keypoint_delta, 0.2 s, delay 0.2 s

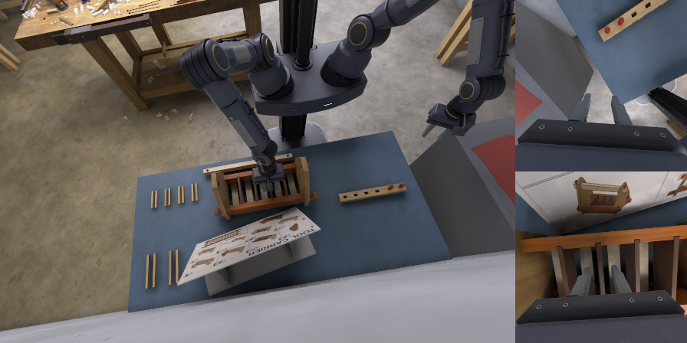R -42 887 336, 1 98 -18, -99 -1 -15, 38. L 534 756 458, 0 100 0, -89 0 45, 38. Base. Camera 947, -9 90 42, 99 10 0

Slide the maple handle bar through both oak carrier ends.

R486430508501501504501502504 L420517514495499495489499485 B500500500
